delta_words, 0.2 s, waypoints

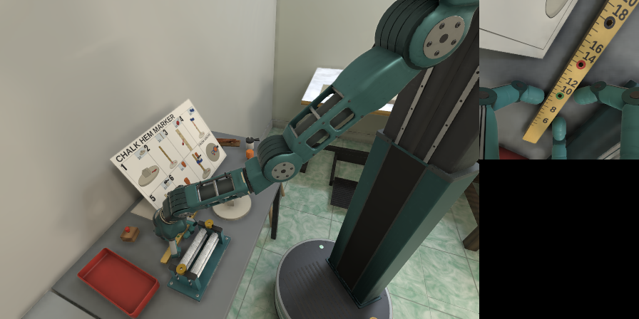R -235 685 416, 0 100 0, 95 0 -32, 42, tips 0 -30 136, 25 14 136, -25 14 136. Base. Camera 1462, -3 63 77, 100 5 0

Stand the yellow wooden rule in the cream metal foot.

R down 1 tipaway 0 close 9t500505500i496498500m504498500 B500500500
